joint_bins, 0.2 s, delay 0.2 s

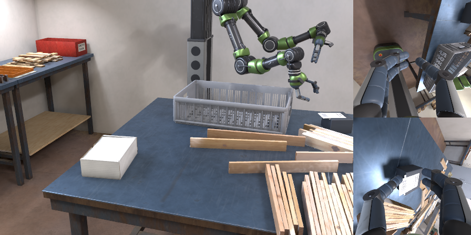R joints 37 26 89 2 -108 -65, 605 -506 159, 65 27 -71, 59 40 70, 40, tips 0 -29 146, 12 28 147, -12 28 147. L joints -8 37 80 68 -101 123, 618 -12 248, -16 -41 -90, -2 -91 42, 13, tips 0 16 146, 12 -15 147, -12 -15 147. Torso joints 639. Base. Camera 525 -2495 717, -29 89 -34, 95 31 -1

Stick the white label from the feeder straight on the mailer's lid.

130 137 107 130 135 144 82 128 128 128 128 128 128 128 128 128 128 128 128 128 128 128 27 128 128 128 128 128 128 128 128 128 128 128 128 128
